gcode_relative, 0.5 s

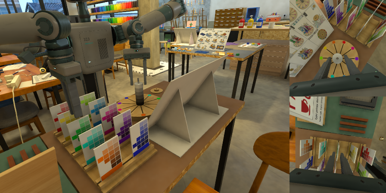R 591 -379 168, -1 0 -100, -100 1 1, 21. L 516 -25 142, 26 -26 -93, -72 -70 0, 55. Base. Camera 1090 -546 431, -65 63 -43, 71 70 -6

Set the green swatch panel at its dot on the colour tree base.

T1 G91 G1 X-1.1 Y0.0 Z-22.4
T2 G91 G1 X0.3 Y5.0 Z31.1
